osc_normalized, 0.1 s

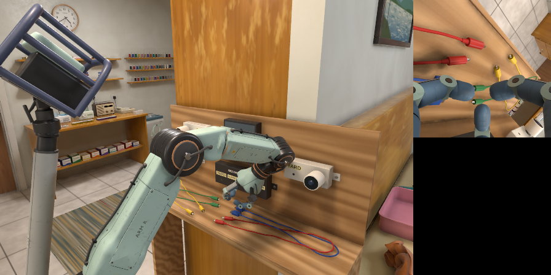R 485 18 928, -17 61 -78, -12 77 63, 20, tips 0 -18 133, 16 9 133, -15 9 133. Base. Camera -190 -503 1393, 71 66 -27, 68 -74 -3

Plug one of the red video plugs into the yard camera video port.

[0.019, -0.027, -0.072, -0.010, -0.039, 0.039, 0.72, 0.000, 0.000, 0.000, 0.000, 0.000, 0.000, 0.000, 0.000, 0.000, 0.000, 0.000, 0.000]
